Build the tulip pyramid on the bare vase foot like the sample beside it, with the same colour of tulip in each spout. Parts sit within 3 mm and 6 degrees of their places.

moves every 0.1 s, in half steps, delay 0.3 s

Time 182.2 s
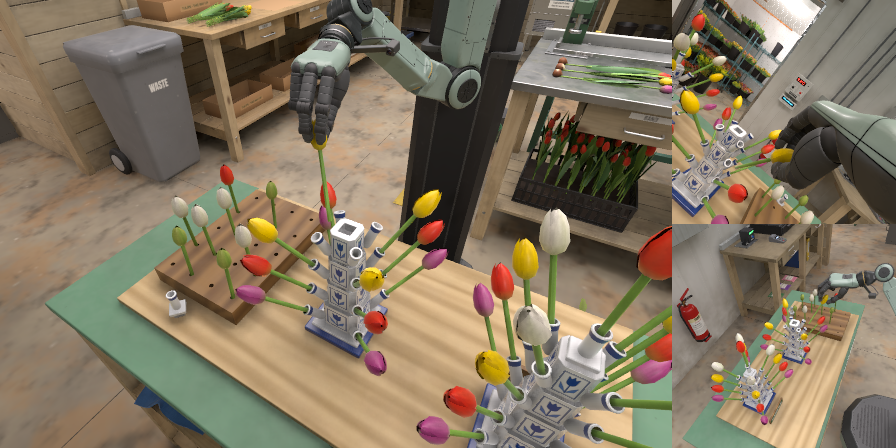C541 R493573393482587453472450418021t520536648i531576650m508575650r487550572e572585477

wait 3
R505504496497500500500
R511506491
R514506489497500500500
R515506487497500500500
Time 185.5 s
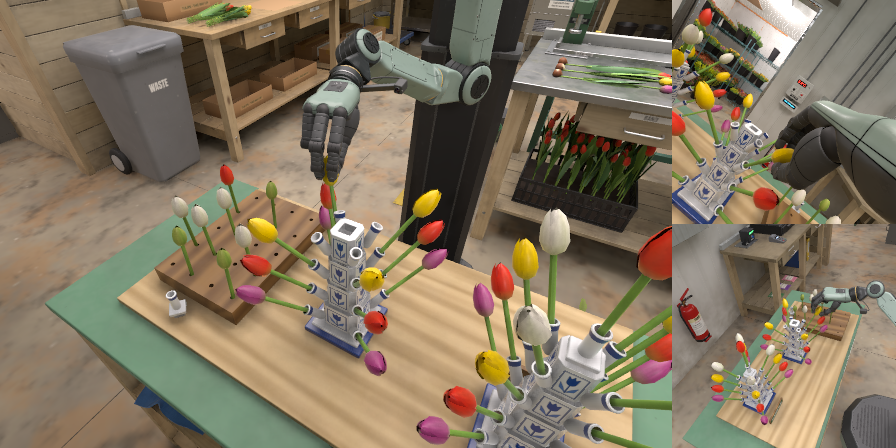C541 R497586385484584448471446421022t519535648i531577650m508576650r487550572e580584482

hold
Rt500498500m500503500r500500501
Ri500501500r500499504
Rm500502500r500499506
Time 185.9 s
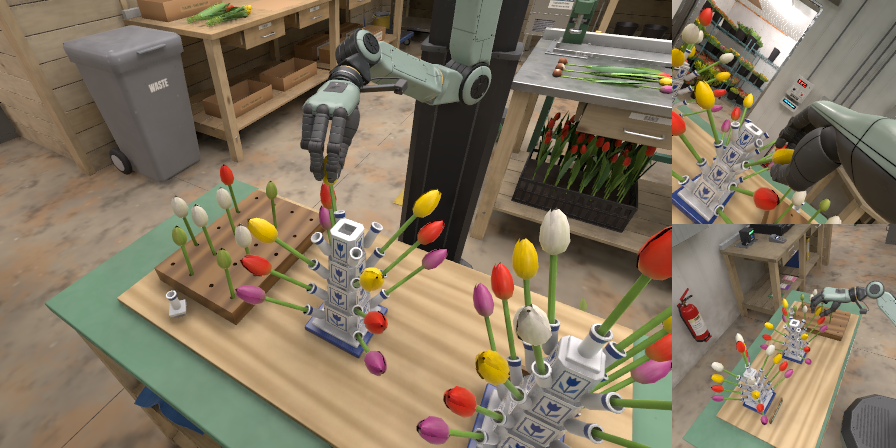C541 R497587385484584448471446421029t520532648i531580650m508579650r487550572e580584482

Rr500499506
hold
Rr500500502
R501498502t499498500i500502500m500502500r500500501
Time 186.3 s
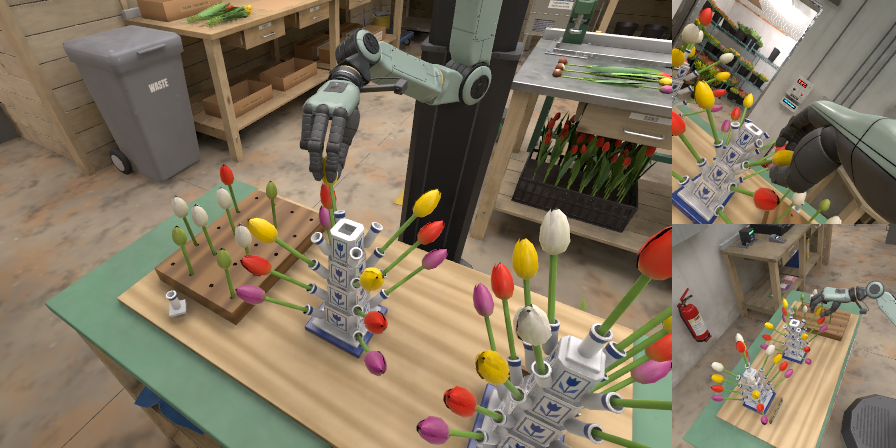C541 R497587385484584448471446421033t520530648i531582650m508582650r487549575e579584482

R501492507t499496500i500504500m500504500r500500501
R500482513
R499470521
R499462527
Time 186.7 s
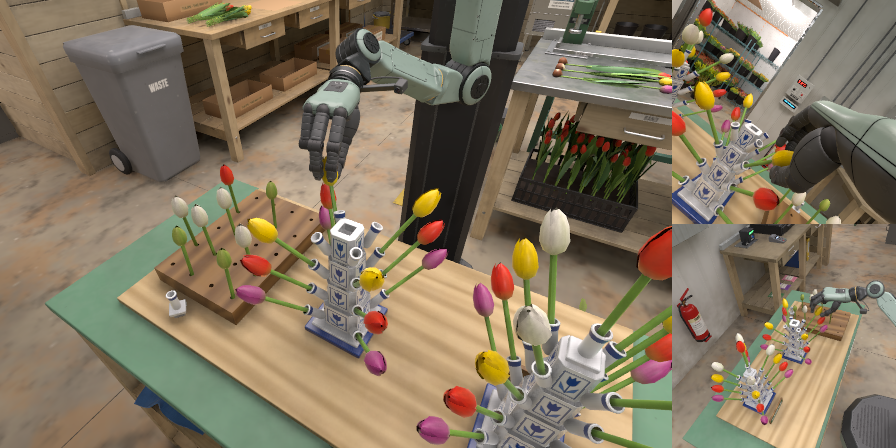C541 R497586385484584448471446421035t520529648i531583650m508584650r487549579e580584482

R498470523
R491484515
R473496512502502499500
R452508511
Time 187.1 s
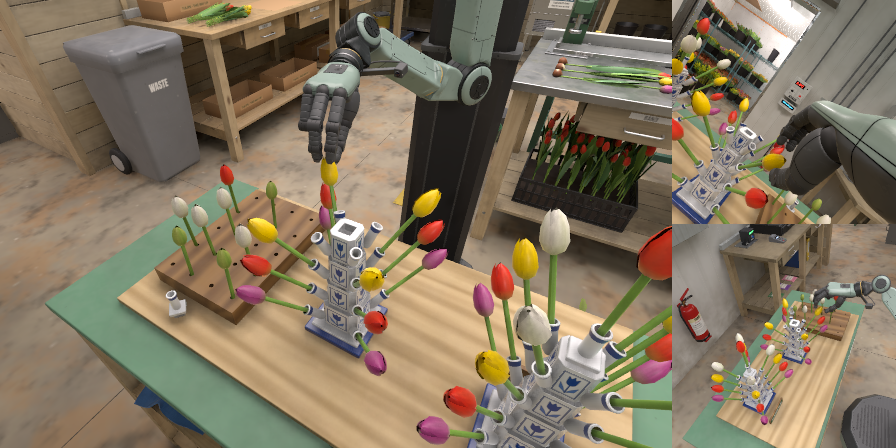C541 R497579390484584448471446421041t519526648i531586650m508587650r487548580e580584481

R429522504504502499500
R412530494506502501500
R411540477508502501500
R417548465513502500500
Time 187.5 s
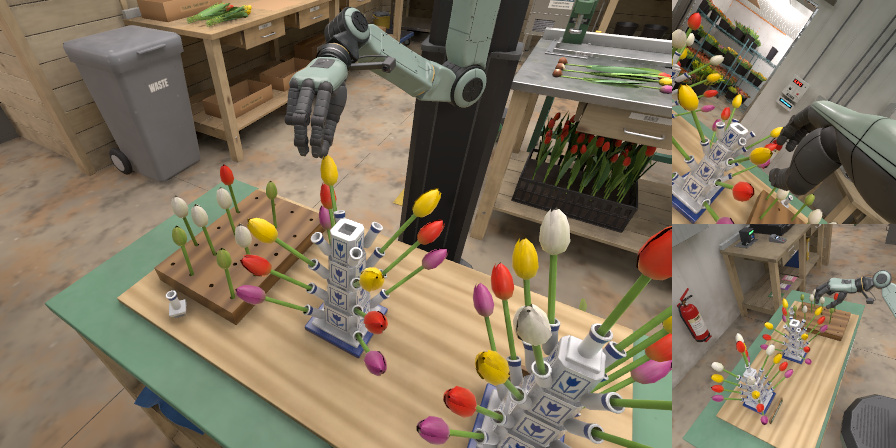C541 R490580392484584449470447421041t519526648i531586650m508587650r487548580e576585479

R423554454516504497500
R429558452516506494500
R440556459515508493500
R451550468512508493500
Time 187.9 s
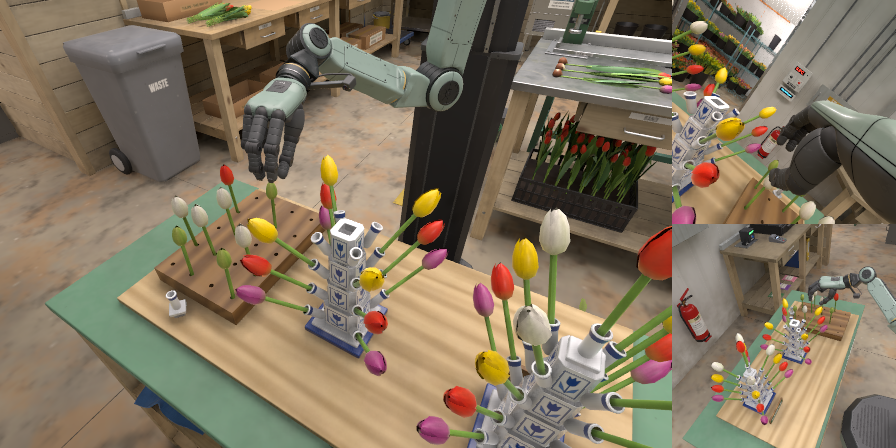C541 R470589387484588456469453417041t519526648i531586650m508587650r487548580e560584472

R468534480507506496500
R482520491504504499500
R493510498
R499504498
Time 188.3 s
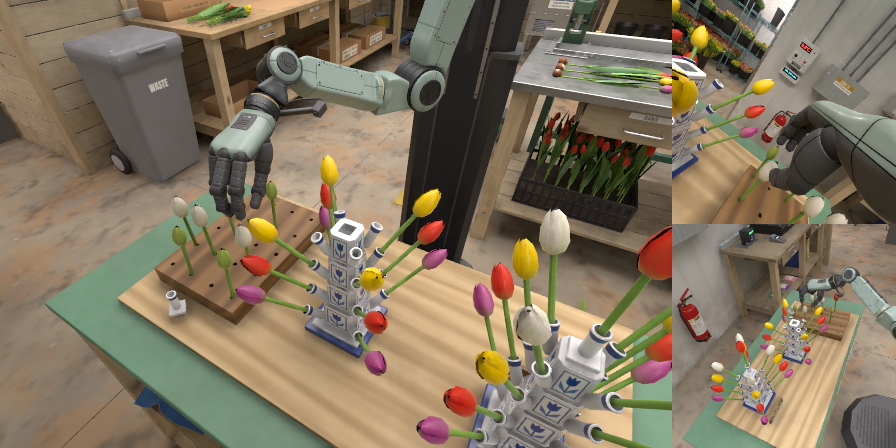C541 R458601379488593466462464415041t519526648i531586650m508587650r487549580e547580465

hold
R500502500502500499500
hold
hold
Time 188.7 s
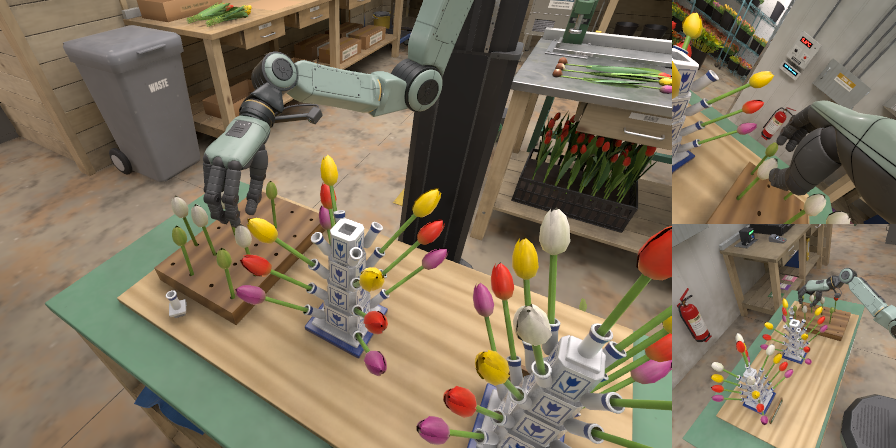C541 R456603378488594467461465415041t519526648i531586650m508587650r487549580e545580464

hold
R500508497
R500518497t500502500i500498500m500498500
R499530496t500501500i500499500
R498538494497502500500t501504500i499498500r500500499
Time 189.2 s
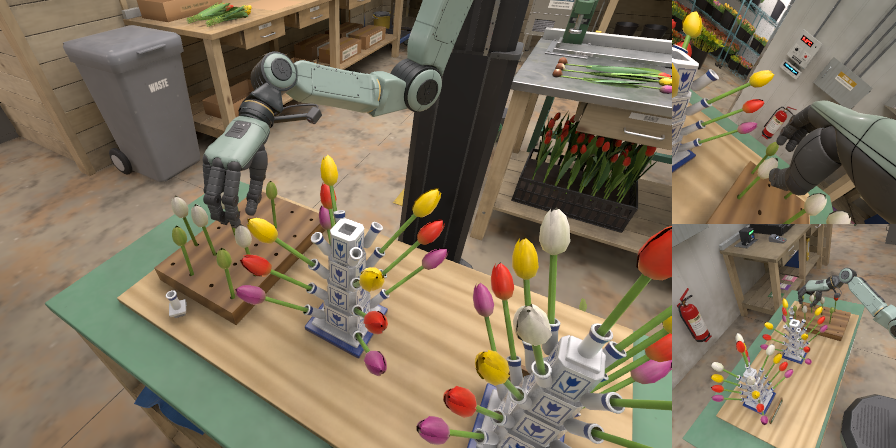C541 R456603378488594468461466415041t519526648i531586650m508587650r487549580e545580463

R498536494t500501500i500499500m500499500r500500501
R501530494500500500500t500499500i499500500r500500501
R499522496t500502500i500498500m500497500r500500499
R500518497t500500501i500499500m500498500r500500499
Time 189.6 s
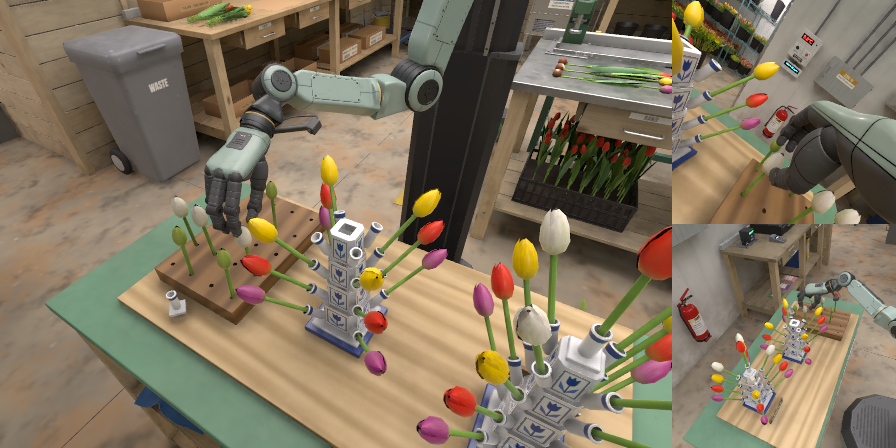C541 R456610377488594467460465415038t519528648i531585650m508585650r487549580e545580463

Rt500500501m500499500
R500502500t500504499i500497499m500497499r500500499
Rt500502500i500499500m500499500r500500501
Rt500505500i500496500m500496500
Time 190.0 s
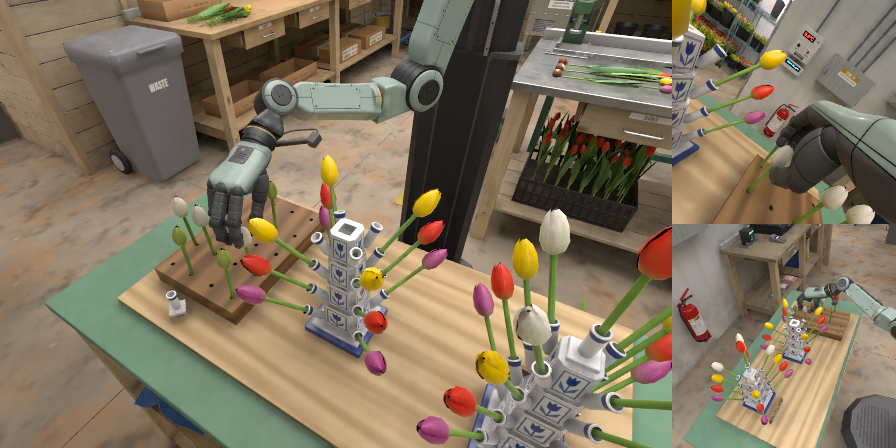C541 R456615376488594467460465415035t520529649i530583650m508583650r487549579e546580463

Rm500496500
Rt500505500i500496500m500495500
Rt500505500i500496500m500495500
Rt500500499i500496500m500501500
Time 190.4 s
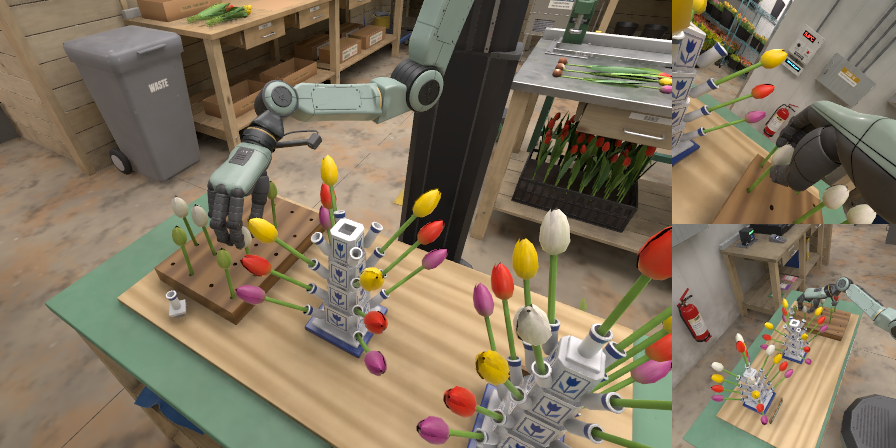C541 R456615376488594467460465415029t520532649i531580650m508580650r487548580e546580463

Ri500499500
Rt500506499m500497499r500500499
Rt500507499r500500497
Rr500500496
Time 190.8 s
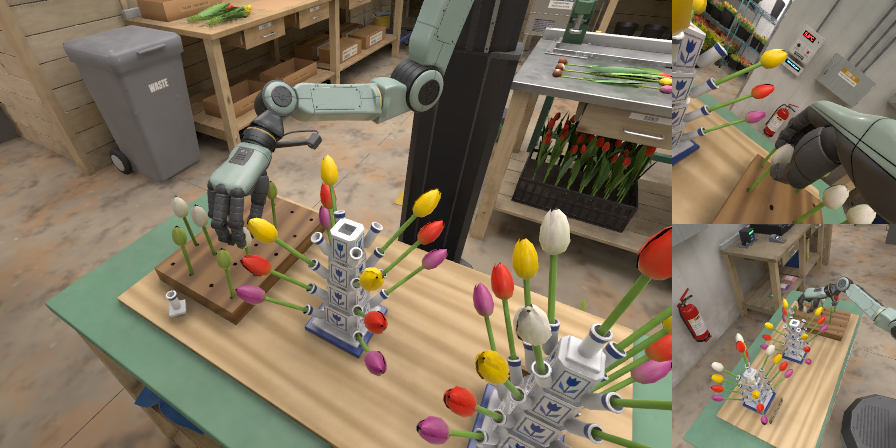C541 R456615376488594467460465415025t520533649i531577650m508578650r487549580e546580463

Ri500498499
Rt500504499r500500497
Rr500501497
hold
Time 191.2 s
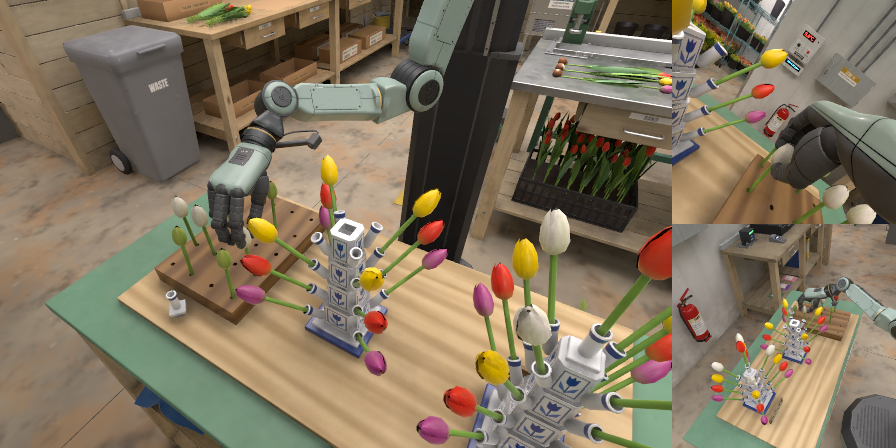C541 R456615376488594467460465415023t520535649i531577650m508577650r487549577e546580463

R500496500
R500486500
R499470498
R499456498
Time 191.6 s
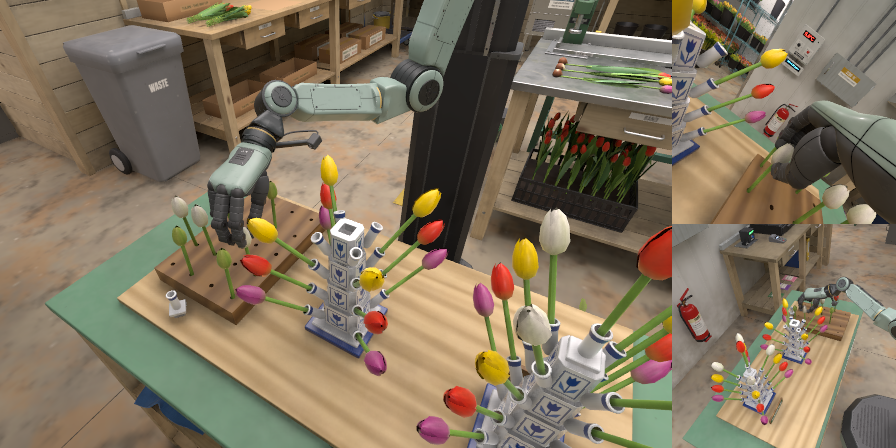C541 R456615376488594467460465415023t520535649i531577649m508577650r487549573e546580463

R499450498
R500454497501502502500
R509456492505504503500
R523452481508508504500
